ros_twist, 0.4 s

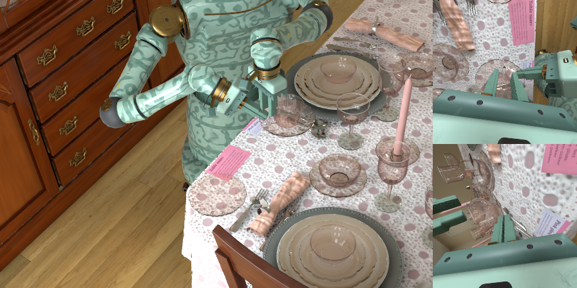R 556 -86 88, 55 67 -50, -31 -39 -87, 2. L 612 -91 158, 0 0 -100, -97 -24 0, 26. Camera 1952 -614 1400, -70 19 -69, 34 94 -8

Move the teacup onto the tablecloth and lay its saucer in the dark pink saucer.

right_twist: {linear: {x: -0.001, y: 0.001, z: 0.001}, angular: {x: 0.00, y: 0.00, z: 0.00}}
right_gripper: {position: 0.000}
left_twist: {linear: {x: 0.001, y: 0.003, z: -0.083}, angular: {x: 0.01, y: -0.02, z: 0.04}}
left_gripper: {position: 0.026}
